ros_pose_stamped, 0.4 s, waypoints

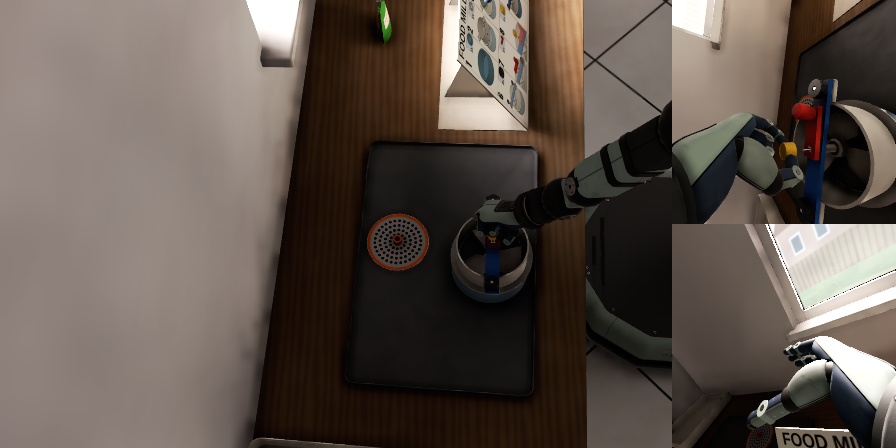R 553 -107 1155, 13 97 -20, 99 -12 8, 81, tips 13 -10 103, 18 89 104, 3 90 105, -11 90 102. L 477 288 953, 18 33 -93, -90 45 -2, 7, tips 15 -25 91, 16 -51 92, 5 -38 53, -8 -36 47. Base. Camera 494 952 2463, 16 -40 -90, -99 -11 -13
right_pose: {position: {x: 0.5533, y: -0.1069, z: 1.1545}, orientation: {x: -0.562, y: -0.533, z: -0.494, w: 0.394}}
right_gripper: {position: 0.0806}
right_thumb: {thumb_x: 0.0125, thumb_y: -0.0103, thumb_z: 0.1033}
right_index: {index_x: 0.0178, index_y: 0.0890, index_z: 0.1043}
right_middle: {middle_x: 0.0033, middle_y: 0.0896, middle_z: 0.1053}
right_ring: {ring_x: -0.0106, ring_y: 0.0899, ring_z: 0.1022}
left_pose: {position: {x: 0.4766, y: 0.2883, z: 0.9526}, orientation: {x: -0.518, y: 0.833, z: 0.093, w: 0.167}}
left_gripper: {position: 0.0072}
left_thumb: {thumb_x: 0.0150, thumb_y: -0.0247, thumb_z: 0.0906}
left_index: {index_x: 0.0163, index_y: -0.0515, index_z: 0.0918}
left_middle: {middle_x: 0.0052, middle_y: -0.0375, middle_z: 0.0530}
left_ring: {ring_x: -0.0082, ring_y: -0.0361, ring_z: 0.0470}
base: {forward: 0.0000, left: 0.0000, turn_left: 0.000}

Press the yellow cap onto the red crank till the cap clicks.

right_pose: {position: {x: 0.5536, y: -0.1078, z: 1.1543}, orientation: {x: -0.562, y: -0.533, z: -0.495, w: 0.394}}
left_pose: {position: {x: 0.4734, y: 0.2903, z: 0.9429}, orientation: {x: -0.492, y: 0.848, z: 0.100, w: 0.172}}
left_gripper: {position: 0.0000}
left_thumb: {thumb_x: 0.0172, thumb_y: -0.0406, thumb_z: 0.0817}
left_index: {index_x: 0.0180, index_y: -0.0362, index_z: 0.0828}
left_ring: {ring_x: -0.0081, ring_y: -0.0353, ring_z: 0.0478}
base: {forward: 0.0001, left: -0.0004, turn_left: 0.000}
